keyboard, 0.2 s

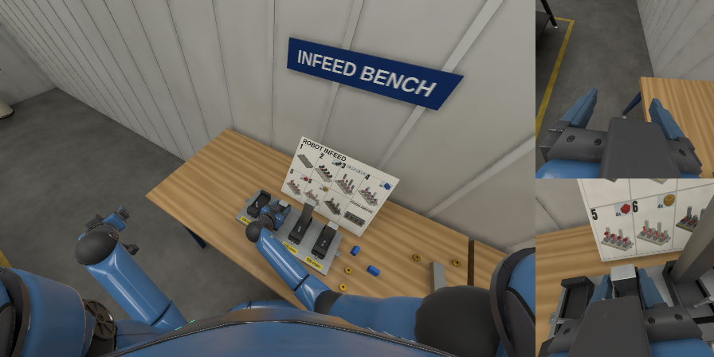R 65 770 428, 47 51 72, 84 0 -55, 49. L -517 586 274, -56 60 57, 68 -5 73, 94. Base. Camera 851, 0 80 61, 100 0 0

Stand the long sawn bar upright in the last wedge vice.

R> a1 r2 s3
